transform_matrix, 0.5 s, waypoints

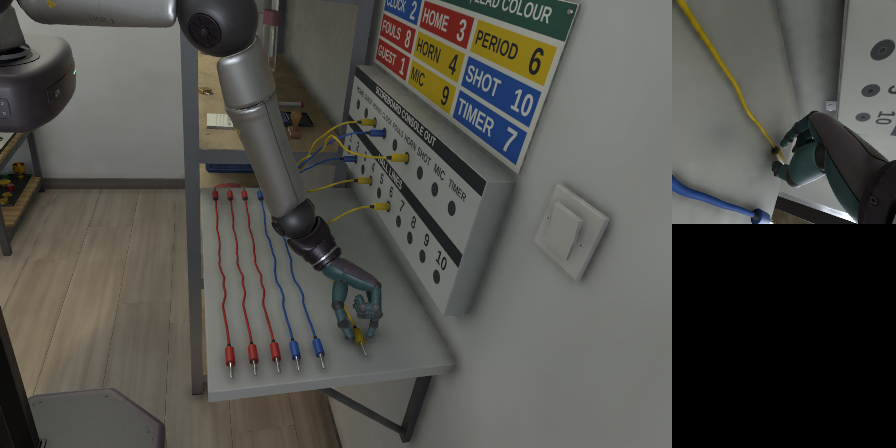R 626 -223 16, 0 -64 -76, 100 0 0, 13, tips 15 27 124, 15 67 125, 6 44 74, -10 40 66, -21 39 60. Base. Camera 350 -807 607, 28 81 -51, 96 -25 13
matrix: -0.004 1.000 -0.002 0.626 0.764 0.001 -0.645 -0.223 -0.645 -0.004 -0.764 0.016; gripper: 0.013; thumb: 0.015 0.027 0.124; index: 0.015 0.067 0.125; middle: 0.006 0.044 0.074; ring: -0.010 0.040 0.066; little: -0.021 0.039 0.060
base: 0.000 0.000 0.000

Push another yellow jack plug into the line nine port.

matrix: -0.010 1.000 0.006 0.626 0.764 0.011 -0.645 -0.224 -0.645 -0.002 -0.764 0.012; gripper: 0.007; thumb: 0.015 0.031 0.124; index: 0.015 0.063 0.125; middle: 0.006 0.043 0.074
